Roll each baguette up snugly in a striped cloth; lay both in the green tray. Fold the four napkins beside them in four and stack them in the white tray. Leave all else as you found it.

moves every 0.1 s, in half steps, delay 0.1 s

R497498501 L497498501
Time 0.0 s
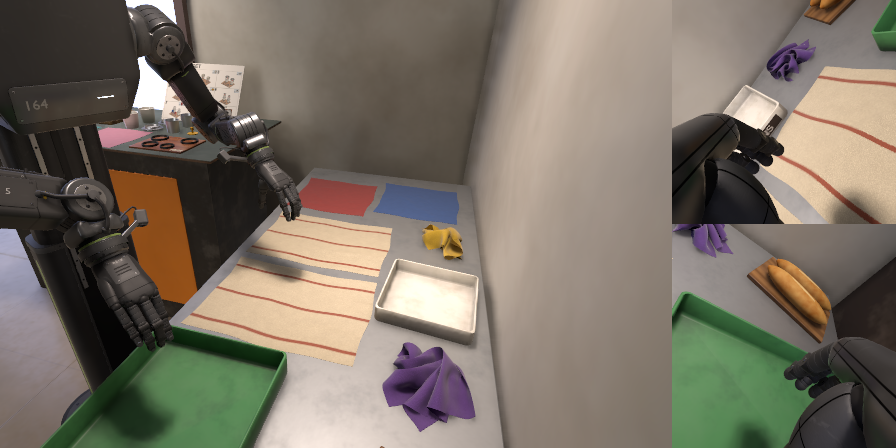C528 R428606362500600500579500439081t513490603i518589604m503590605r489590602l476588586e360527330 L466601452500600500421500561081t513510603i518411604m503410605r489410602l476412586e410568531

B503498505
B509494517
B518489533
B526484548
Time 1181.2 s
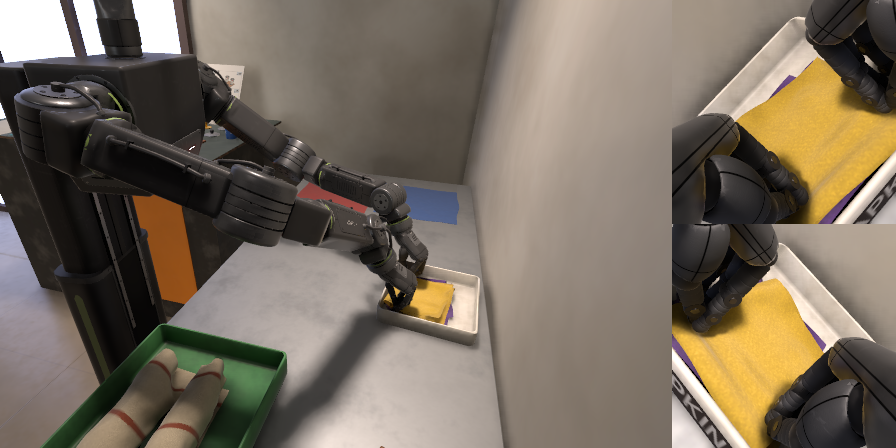C528 R537637416492599510599509492000t511539603i515544606m504540605r489538602l477540592e473554364 L548637438488599497417492554000t511460603i519461605m502460605r489462602l476460592e473583496

L497498501
hold
hold
hold
hold
L497498501
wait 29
R498502499 L497500501
R498506499 L497504501
R498508499e503502511 L497506501
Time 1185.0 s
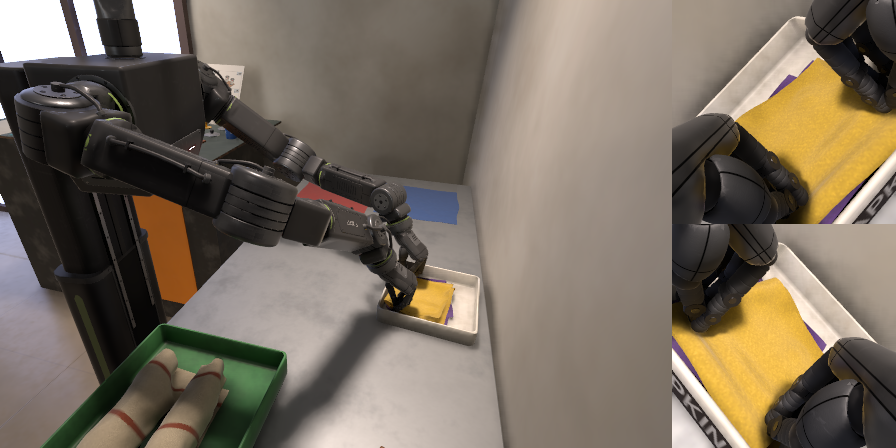C528 R537637416492599510599509492000t511539603i515544606m504540605r489538602l477540592e473555364 L548637439488599498417491554000t511459602i519461604m502460605r489462602l476460592e473583496

R497506501 L496506500
R497504501 L496504500
hold
hold
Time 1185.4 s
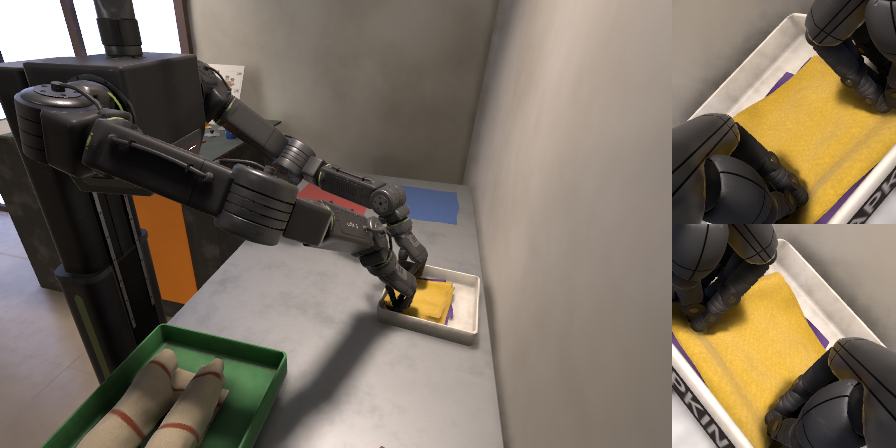C528 R538639416492599510599509492000t511539603i515544606m504540605r489538602l477540592e473555365 L547639439488599498417491554000t511459602i519461604m502460605r489462602l476460592e473584496

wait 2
R497500498 L498500499
R497502498 L498502499
R498504499 L497504501
R498504499 L497504501
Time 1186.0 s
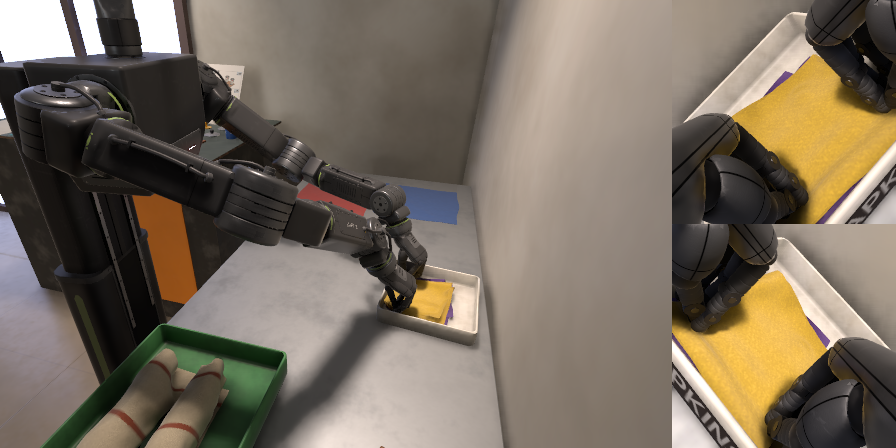C528 R537639416492599510599509492000t511539603i515544606m504540605r489538602l477540592e473555365 L547639438488599498417491554000t511459602i519461604m502460605r489462602l476460592e473584496

hold
hold
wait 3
R497502501 L500500500
L500502500
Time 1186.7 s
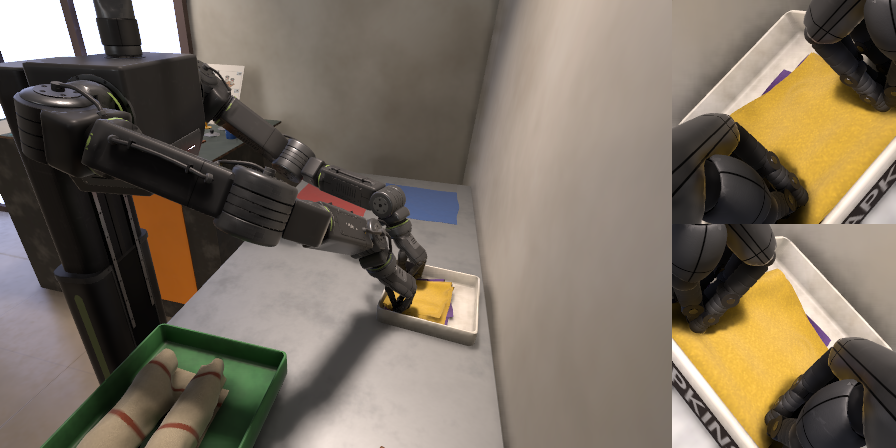C528 R537640416492599510599509492000t511539603i515543606m504540605r489538602l477540592e473555365 L547640439488599498417491554000t511459602i519461604m502460605r489462602l476460592e473584496

R497504501
L497502501
R498506499 L497502501
hold
Lt504482491
hold
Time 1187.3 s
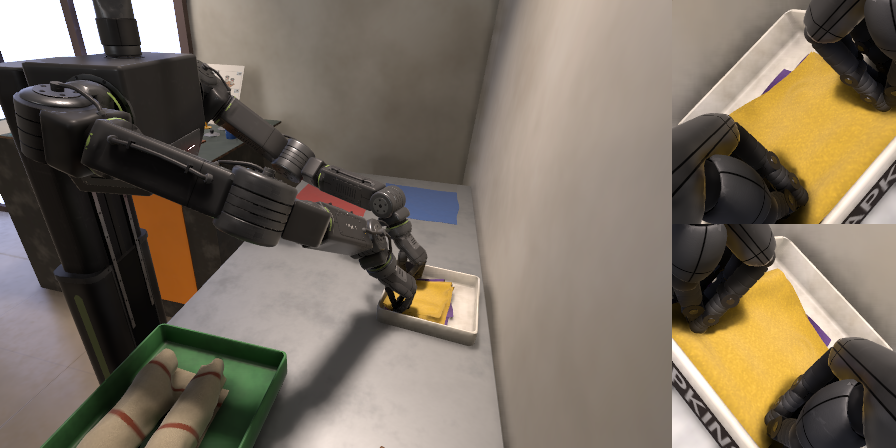C528 R538640416492599510599509492000t511538603i515543606m504539605r489538602l477540592e473556365 L547640439488599498417492554000t511459602i519461604m502460605r489462602l476460592e473584495

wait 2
R497500501t504515493i501488495m500497498r500503500l499502500 L497498501t504486493i498509496m502504498r500497501l499498501
R497494501498500499500t502499499i501501499m499509501r499510501l498508501 L497492501t502503499i499497500m501493500r499489502l497490502
R498486499499500497500t501480501i502519501m499523501r500524501l498522501 L497482501498500499500t501522502i499480502m500479501r499479501l499478501
R498474499t501474502i501521501m499522501r500522500l500523500 L498472499498500496500t500529502i498474501m499478501r499476500l501477500
R497460498499500495500i501522499m501516499r501514499 L496460502497498494500t501524502i499479500m500485500r501484499l502484499
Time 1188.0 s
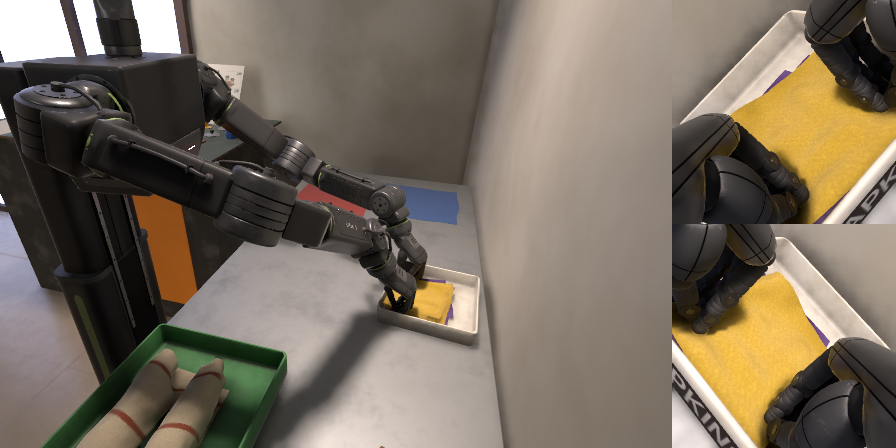C528 R538639416493599509599508492001t512534603i517547606m503549606r488549603l475550593e473555365 L547639439488599497417492554000t512464603i519456606m503452605r488452603l474449594e473584496

R492450498498500492500i500510498m501509499r501509499l501508499 L492450505497498494500i499487499m501490500r501490499l501491498
R484444495497500489500t500495500i500504499l501505499 L486444512496498491500l501496499
R475442492495498488500e498462468 L478440517497496489500
R462440489494498487500 L469440526498494487500
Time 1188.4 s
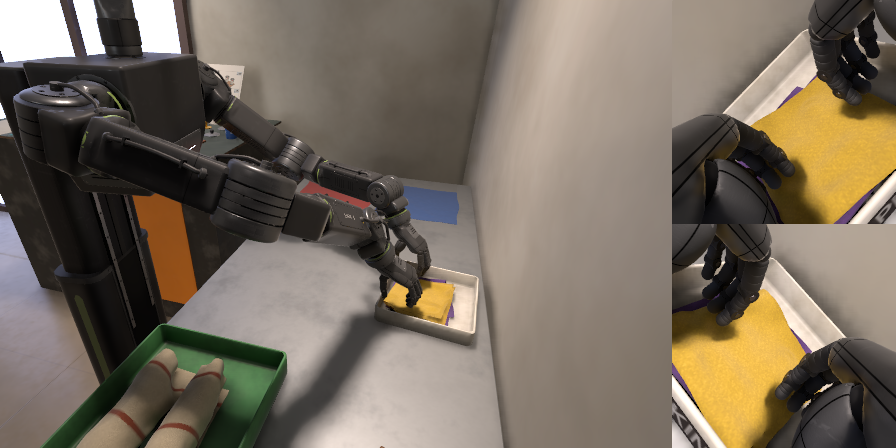C528 R537632415497600508600504491041t512513605i517567605m503566605r489566602l476567592e473551361 L547632439492600496416496554041t513487605i518434606m503434606r489434602l476432592e472584501

R452438488492498486500i500499500 L460438532499492486500
R442436484492498486500 L452438539499490486500e474502568
R436438483492496486500 L447440543501490487500
R431446480492496486500 L442446543501488487500
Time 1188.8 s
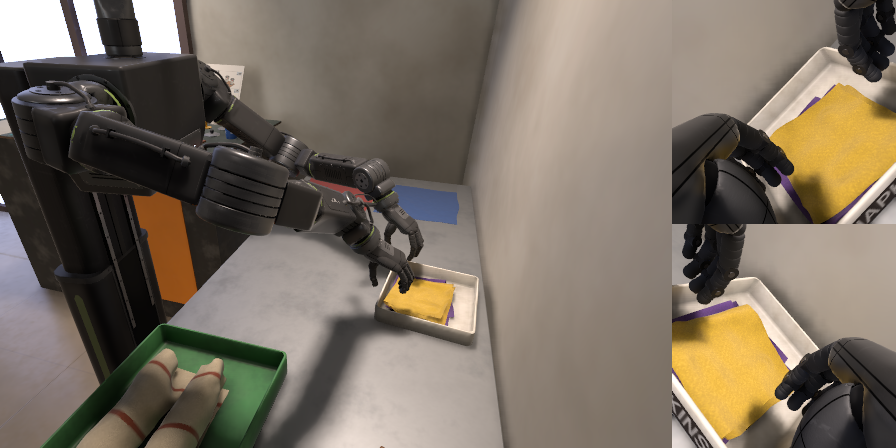C528 R530622413505600505600495492043t512511605i517567605m503567605r490567602l476569592e471544354 L542622444501600495413503550042t512488604i518433606m504433606r489433602l477431592e468585511

R429452479493496489500t500501500 L436452541500488488500
R425462477493496491500e478480459 L429462542501486491500
R424470476e476480458 L425472541500484493500
R422482475498498496500e477484463 L421480539500482496500
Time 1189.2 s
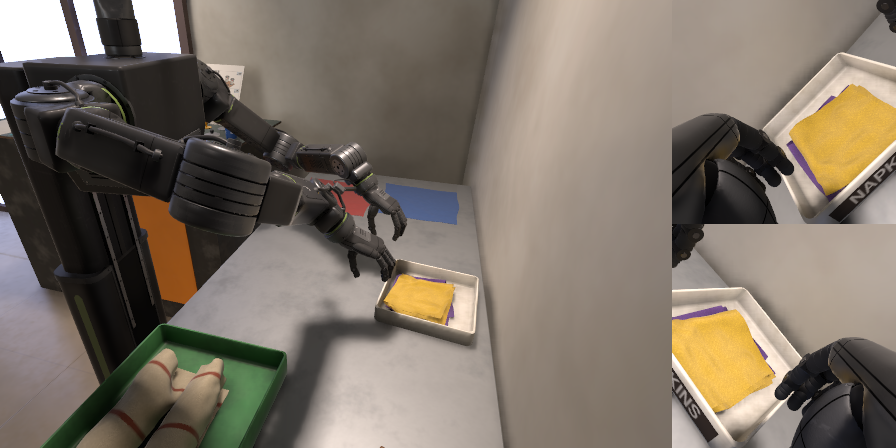C528 R519613410513599501599487495042t512512605i517567605m503567605r490567602l476569592e468540345 L532613451509599495411510544042t512488604i518433606m504433606r489433602l477431592e461586522

R422488475498498499500e474494461 L417488539499482497500
R422492475e474494461 L416492536498482499500
R425494474499496502500 L419492536498484499500
R434494478 L429494530500486500500
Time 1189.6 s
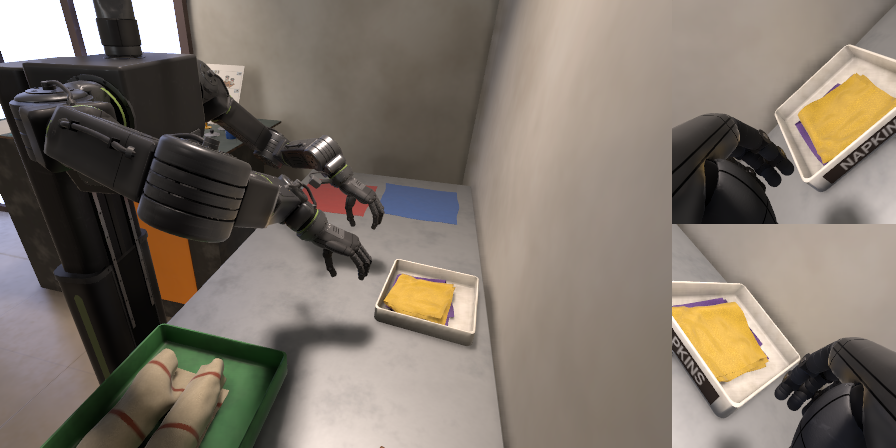C528 R507611406515599500599485496042t512512605i517567605m503567605r490567602l476569592e463538339 L519610458512599496407513534042t512488604i518433606m504433606r489433602l477431592e452587531

R444496481 L441496525500488500500
R459498487 L457498519500490500500
R471498490 L469498514
R484498495
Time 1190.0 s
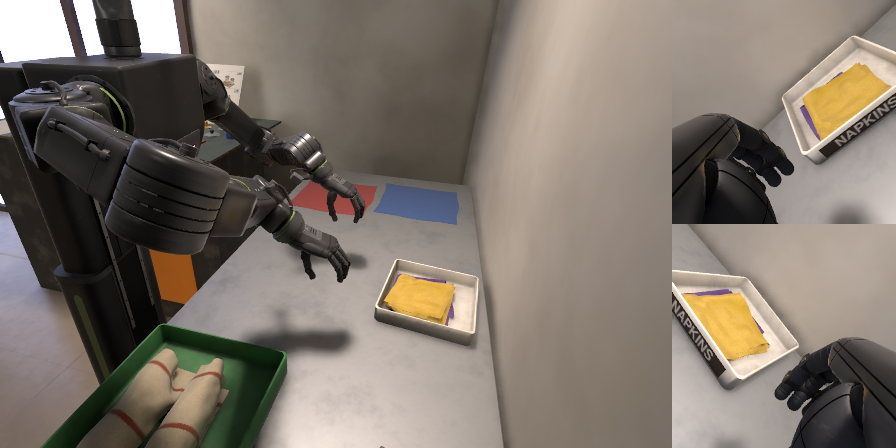C528 R497610402514599500599486498042t512512605i517567605m503567605r490567602l476569592e459538334 L508610463514599496405514527042t512488604i518433606m504433606r489433602l477431592e445587536

hold
R496500500
hold
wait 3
R498498499 L497498501
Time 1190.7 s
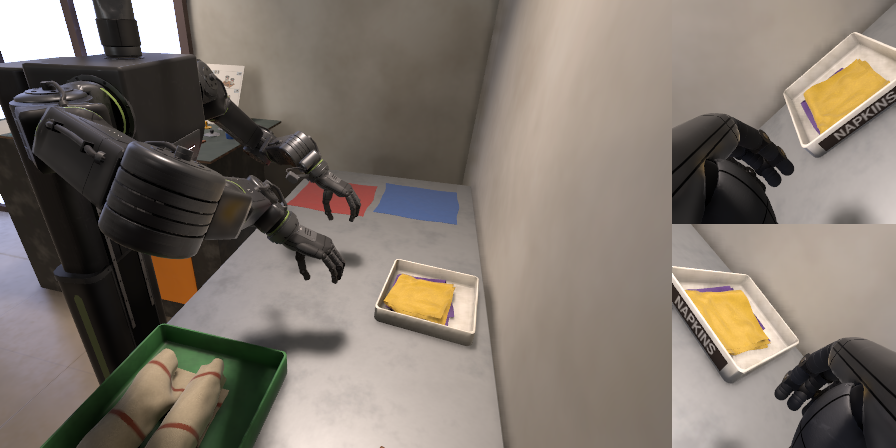C528 R495610402514599500599486498042t512512605i517567605m503567605r490567602l476569592e458539333 L506609464513599496404514526042t512488604i518433606m504433606r489433602l477431592e444587537

R498488499e500486500 L497490501e500488500
R498472499e500470500 L497474501e500472500
R497454501e500454500 L497454501e503456499
R497440501e498444499 L497440501e505448499
R497438501e498444499 L498438499e505448499
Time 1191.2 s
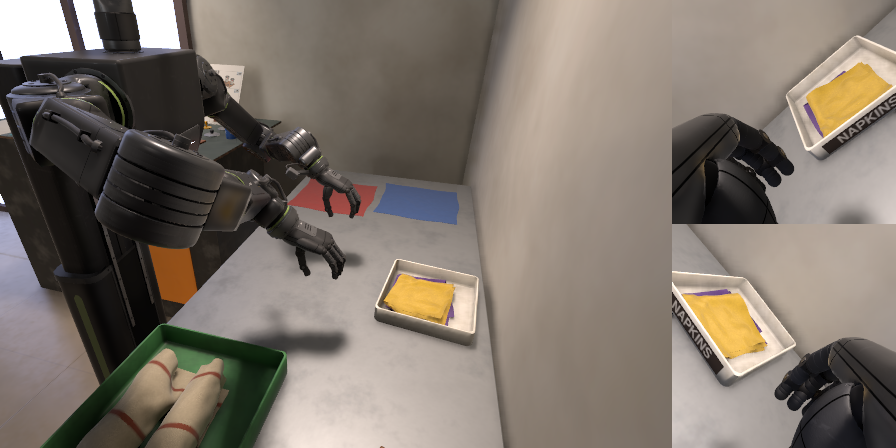C528 R495606402514599500599486498042t512512605i517567605m503567605r490567602l476569592e458535333 L506606464513599496404514526042t512488604i518433606m504433606r489433602l477431592e444584537

R498440499e498444499 L498440499e504448498
R498446499e498446499 L498446499e502448497
R498452499e500450500 L498452499e498448499
R497466501e501460503 L498466499e497456498
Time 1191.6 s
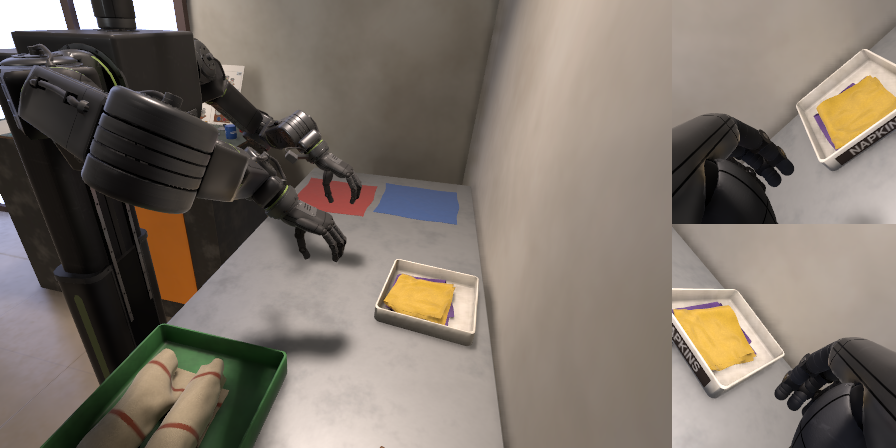C528 R495596402514599500599486498042t512512605i517567605m503567605r490567602l476569592e458525333 L506596464513599496404514526042t512488604i518433606m504433606r489433602l477431592e445575537

R497482501 Le498474499
hold
L497498501
hold
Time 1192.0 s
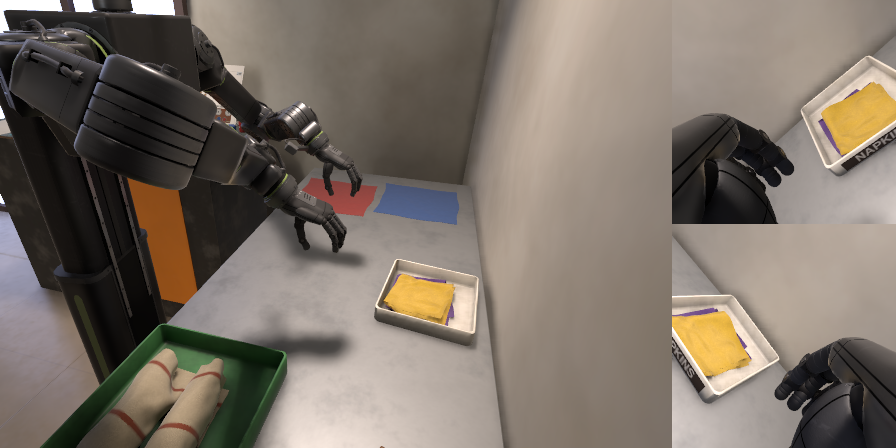C528 R495592402514599500599486498042t512512605i517567605m503567605r490567602l476569592e458521333 L506592463513599496404514526042t512488604i518433606m504433606r489433602l477431592e444569537

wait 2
Re494512494
Re481540484
Re469564477
Re462578478
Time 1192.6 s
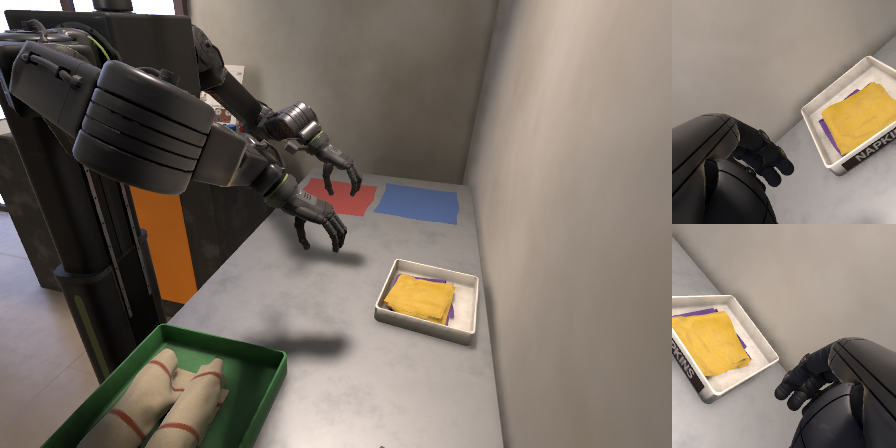C528 R495592402514599500599486498042t512512605i517567605m503567605r490567602l476569592e458523332 L506592464513599496404514526042t512488604i518433606m504433606r489433602l477431592e444569537

Re458582480
Re458580485
Re466564491
hold
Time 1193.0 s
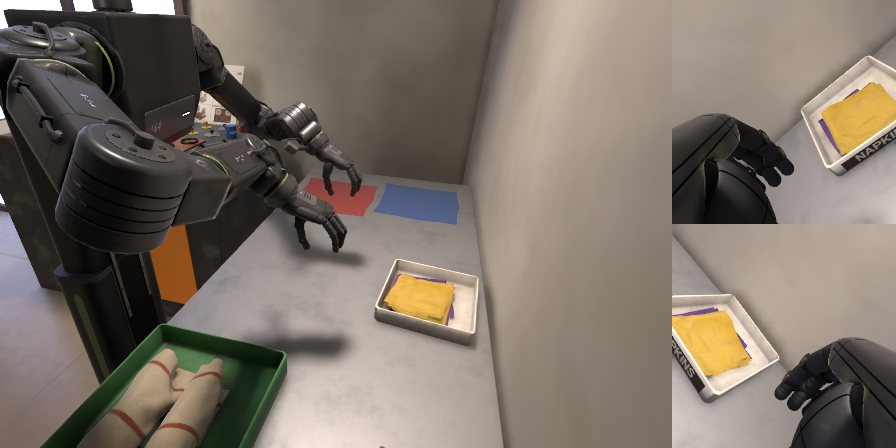C528 R495592402513599500599487498042t512512605i517567605m503567605r490567602l476569592e451536329 L506592464513599496404514526042t512488604i518433606m504433606r489433602l477431592e444569537

hold
hold
hold
R498504503502498497500t500499500i500501500 L498502503501500498500
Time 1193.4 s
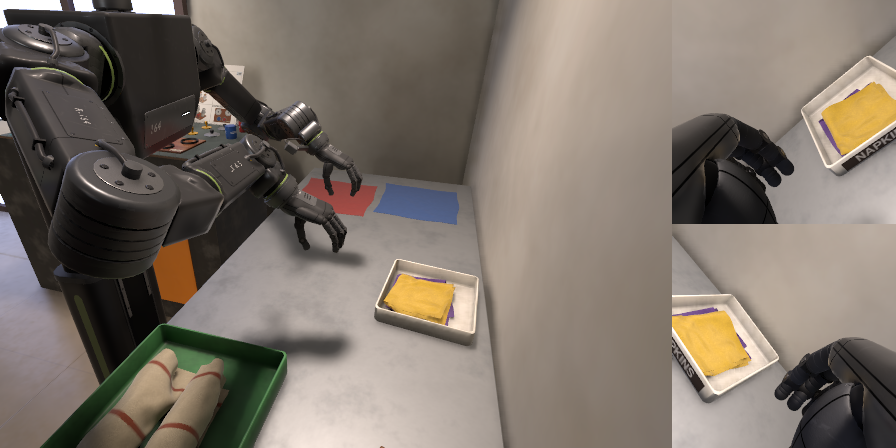C528 R495592401514599500599486498042t512512605i517567605m503567605r490567602l476569592e449540328 L506592464513599496404514526042t512488604i518433606m504433606r489433602l477431592e444569537

R497510510501498494500 L497506510r500499500l500499500
R495518516501496487500 L496512519499500497500
R495528525500496481500 L497520528498502496500
R495538532502494473500e473580521 L497528540499504495500
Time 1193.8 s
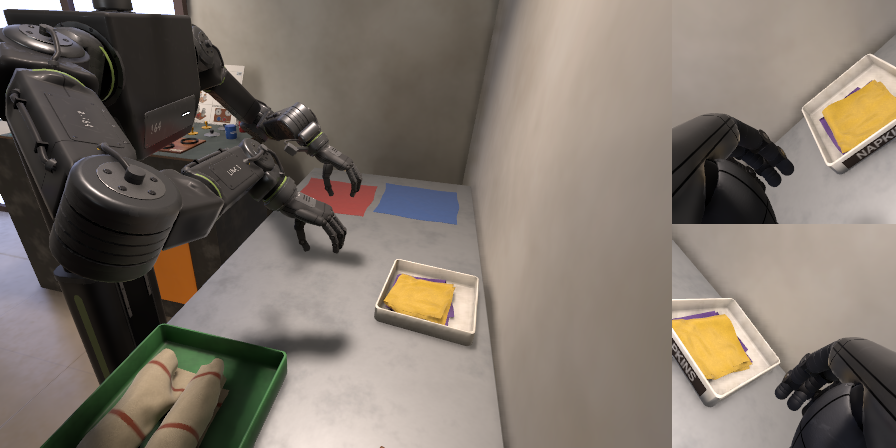C528 R495593403517599500599483499043t512511605i517567605m503567605r490567602l476569592e448542329 L506593465514599496404514526042t512488604i518433606m504433606r489432602l477431592e443568539

R493548540500494468500e464596525 L495536548500504493500
R491556543502494462500e459600534 L495540555498504492500
R490560545501494459500e456594539 L494544557498504492500
R488560548503492460500e450592542 L495546560498506492500
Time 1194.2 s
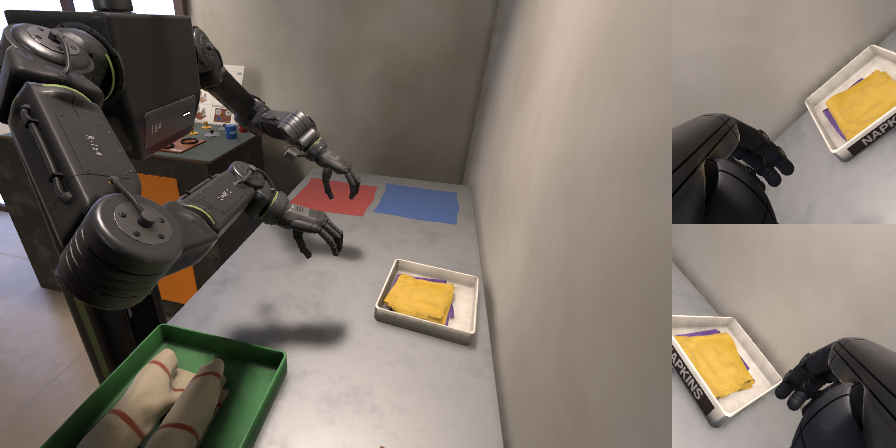C528 R495601409533594501594467502043t512511605i517567605m503567605r490567602l476569592e444555333 L506598472517598495406518528042t513488604i518433606m504433606r489432602l477430592e436565546

R488560551502494464500e442592547 L495544560
R486554555502496473500e442588554 L493542559499504495500
R484550558501500482500e442584563 L494542557
R481542561502506497500e446578572 L493540556501502498500
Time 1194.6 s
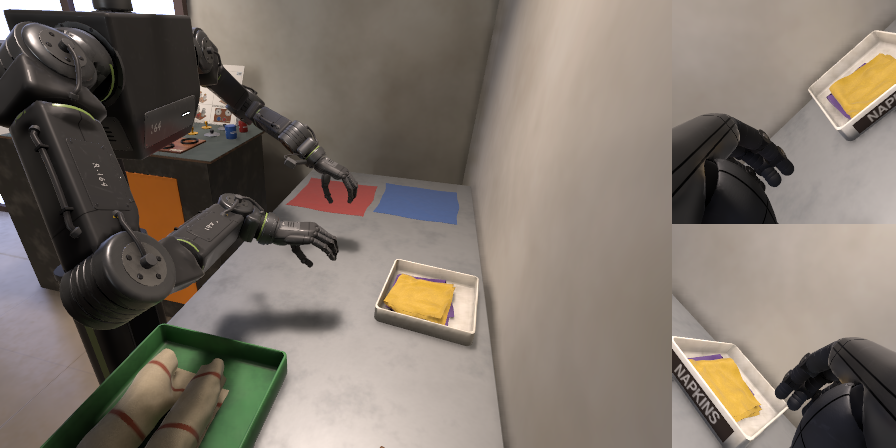C528 R494610417551586504586449505043t512511605i517567605m503567605r490567602l476569592e436570341 L506606482521598493407522530042t513488604i518433606m504433606r489432602l477430592e430558552

R479534564502512508500e448572581 L494538554502502501500
R477528567502516520500e451568592 L492536553502502504500
R475524569503518527500e451562603 L492534553501500505500
R472522572502520532500e449556614 L491534550503500506500
